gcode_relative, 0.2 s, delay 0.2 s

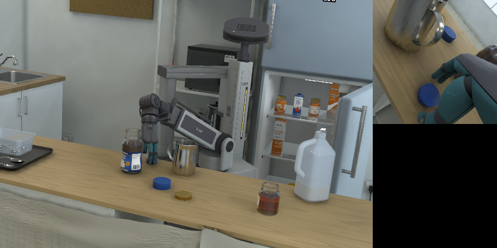R 319 -440 21, 0 1 -100, 95 -33 0, 66, tips 15 7 122, 23 88 123, 6 88 123, -9 31 78, -19 32 70. Camera 2077 -1174 670, -87 43 -25, 43 90 8

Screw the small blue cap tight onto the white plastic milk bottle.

G91 G1 X0.0 Y0.0 Z0.0 A0.0 B0.0 C0.0 S68.9
